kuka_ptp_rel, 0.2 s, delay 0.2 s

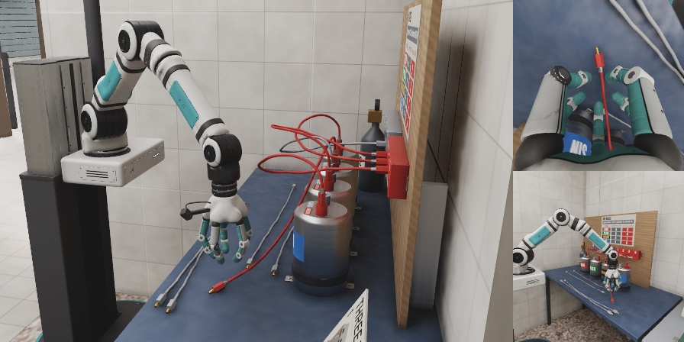R joints 35 40 90 -1 47 -112, 558 -345 95, 4 -4 -100, 20 98 -3, 46, tips 0 -31 147, 29 -10 147, 18 25 146, -18 25 146, -29 -10 147. Torso joints 605. Base. Camera 867 -1380 635, -21 93 -29, 97 23 0

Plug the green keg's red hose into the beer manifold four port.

PTP_REL {A1 -3.48, A2 -0.38, A3 2.12, A4 -7.43, A5 -2.49, A6 16.14}
